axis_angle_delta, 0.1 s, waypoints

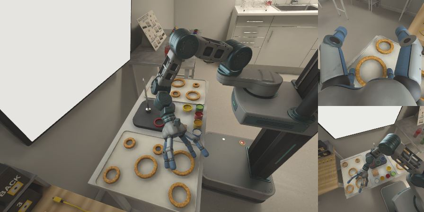R 366 424 78, -53 71 -47, 77 16 -62, 160, tips 0 -91 157, 92 0 157, 0 91 157, -92 0 157. Base. Camera 351 716 632, 25 -69 -67, -96 -29 -6

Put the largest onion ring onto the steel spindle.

position: 0.0 0.0 -0.3; rotation: -0.61 -0.62 -0.49 0.1; gripper: 14.6; thumb: 0.0 1.5 0.1; index: -1.4 0.0 0.1; middle: 0.0 -0.2 0.1; ring: 0.2 0.0 0.1
base: 0.0 0.0 0.0
